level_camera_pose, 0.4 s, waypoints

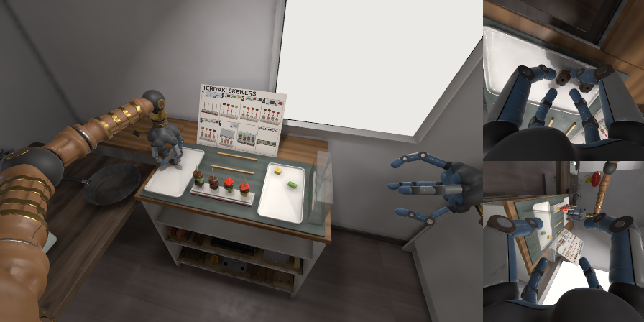R 451 499 392, -92 33 23, -5 -67 74, 112, tips 0 -66 179, 66 0 179, 0 66 178, -66 0 178. L -323 699 731, 0 100 0, -78 0 62, 46, tips 0 33 179, 33 0 179, 1 -33 179, -33 -1 179. Base. Head 7 45. Camera 759, 0 71 71, 100 0 0
R613625348408533523495433574112t500500500i500500500m500500500r500500500 L419675433500600500422500562046t500500500i500500500m500500500r500500500 B500500500 E500500

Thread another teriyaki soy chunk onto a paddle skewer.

L419682433500600500428500570046
